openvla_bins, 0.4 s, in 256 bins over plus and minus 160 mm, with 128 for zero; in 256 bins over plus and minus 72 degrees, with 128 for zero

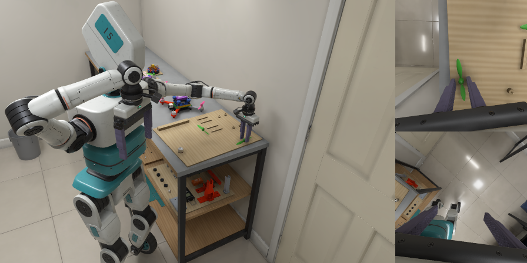R -207 45 1057, -3 84 54, -46 47 -75, 128. L 267 39 1781, -3 84 54, -64 -44 63, 30. Base. Camera 1020, 3 -84 -54

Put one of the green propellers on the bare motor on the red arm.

128 128 128 128 128 128 255 128 132 130 128 128 128 0 128 128 128
